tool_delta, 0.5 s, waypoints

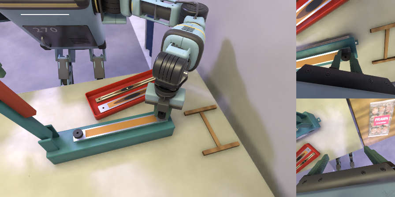R -457 394 375, 0 100 0, -100 0 -8, 110. L 69 532 343, 1 100 0, 98 -1 -20, 26. Base. Camera 636, 3 79 61, 100 -4 0

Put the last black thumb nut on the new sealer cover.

R500500500 L500500502499501496512 B500500500
